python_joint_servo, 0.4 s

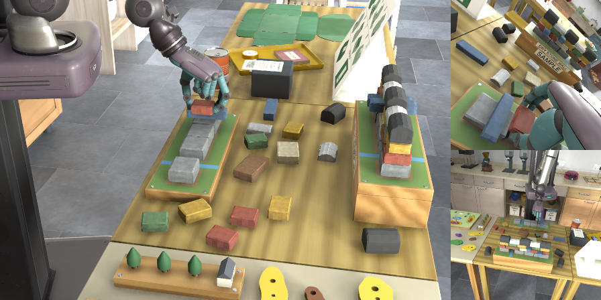R joints -16 27 -25 146 -9 -27 21, 379 -43 95, 0 0 -100, 97 -26 0, 40, tips 15 17 124, 24 72 125, 6 72 125, -10 43 56, -22 42 51. Torso joints 629. Base. Camera 332 -1174 627, 7 87 -49, 100 -8 0
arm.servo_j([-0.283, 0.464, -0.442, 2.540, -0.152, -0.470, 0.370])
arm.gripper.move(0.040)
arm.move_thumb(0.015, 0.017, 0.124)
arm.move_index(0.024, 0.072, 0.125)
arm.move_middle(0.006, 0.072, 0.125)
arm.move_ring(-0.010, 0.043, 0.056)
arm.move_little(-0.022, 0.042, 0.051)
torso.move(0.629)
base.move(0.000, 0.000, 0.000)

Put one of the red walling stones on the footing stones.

arm.servo_j([-0.273, 0.591, -0.410, 2.531, -0.123, -0.581, 0.391])
arm.gripper.move(0.025)
arm.move_thumb(0.018, 0.049, 0.115)
arm.move_index(0.022, 0.055, 0.121)
arm.move_middle(0.006, 0.055, 0.120)
arm.move_little(-0.021, 0.042, 0.051)
